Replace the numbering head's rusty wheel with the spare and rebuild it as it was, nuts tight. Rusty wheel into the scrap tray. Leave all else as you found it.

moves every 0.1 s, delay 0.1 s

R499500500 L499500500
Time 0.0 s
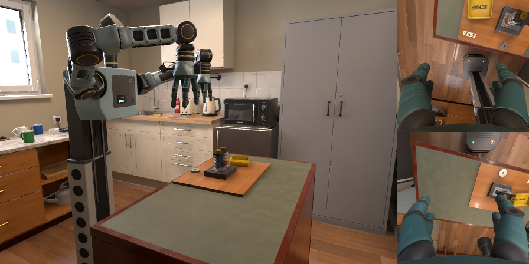C509 R489509470500600500529500596112t519434631i519566631m481566631r481434631e415466451 L508514590500600500471500404112t519566631i519434631m481434631r481566631e473472657

B502495500
B508484500
B515469501
L499499494 B521458501
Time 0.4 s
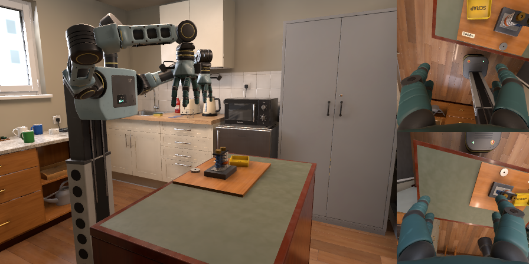C509 R489509468500600499529501596112t519434631i519566631m481566631r481434631e416466448 L509514588500600499471499404112t519566631i519434631m481434631r481566631e474472654

B524453501
R499501495 B523455501
B518465501
B510480500
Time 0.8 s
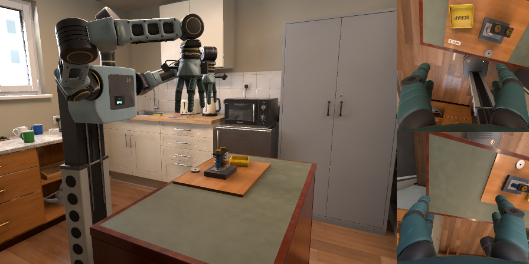C509 R494511444500600501528499596112t519434631i519566631m481566631r481434631e419466429 L513514564500600501472501404112t519566631i519434631m481434631r481566631e477472634

hold
hold
hold
hold
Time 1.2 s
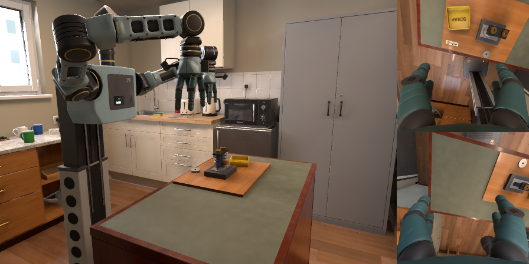C509 R494509444500600500528500596112t519434631i519566631m481566631r481434631e420466423 L513514564500600500472500404112t519566631i519434631m481434631r481566631e478472630

hold
hold
hold
hold
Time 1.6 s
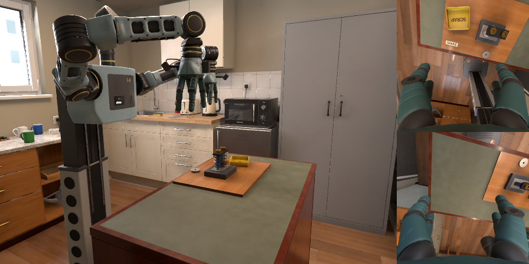C509 R494510442500600500528500596112t519434631i519566631m481566631r481434631e420466423 L513514562500600500472500404112t519566631i519434631m481434631r481566631e478472629

hold
hold
hold
hold
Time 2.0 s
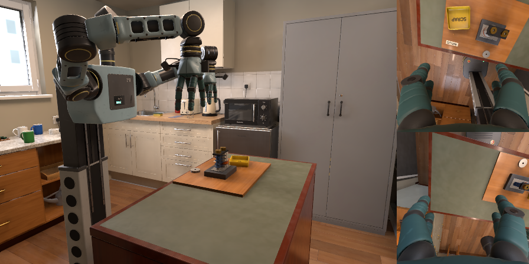C509 R494509443500600500528500596112t519434631i519566631m481566631r481434631e420466423 L513514563500600500472500404112t519566631i519434631m481434631r481566631e478472630

R496500496 L501505493500491500500t500494500i500506500m500506500r500494500
R493499493 L504511486500480500500t500488500i500512500m500512500r500488500
R491499490 L508520475500464500500t500488500i500512500m500512500r500488500
R490499487 L511527465500452500500t500489500i500511500m500511500r500489500
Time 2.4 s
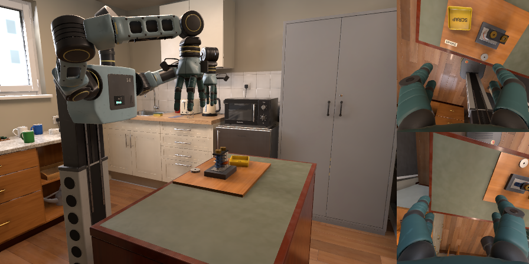C509 R493509441500600500528500596112t519434631i519566631m481566631r481434631e420466423 L514516560500600500485500401101t519558631i519441631m481441631r481559631e479472628

R488500482 L514532459500444499500t500489500i500511500m500511500r500489500
R485500477 L515534457500440499500t500489500i500511500m500511500r500489500e518500460
R482500474 L515534457500440499500t500489500i500511500m500511500r500489500e516501458
R481499474 L514533457500440499500t500489500i500511500m500511500r500489500e515503456
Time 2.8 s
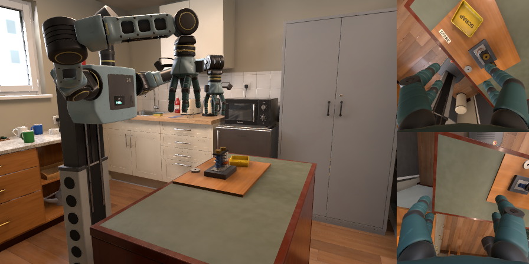C509 R489510435500600500528500596112t519434631i519566631m481566631r481434631e416468420 L519527546499600501547501412075t519545631i519454631m481453631r481547631e485472617

R483499479 L514534458499440499500t500489500i500511500m500511500r500489500e514507454
R487499484 L514533459499441499500t500495500i500511500m500511500r500489500
R491499488 L512529466499450499500t500495500i500505500m500505500r500495500
R492499490 L509521474500462499500t500497500i500505500m500505500r500495500
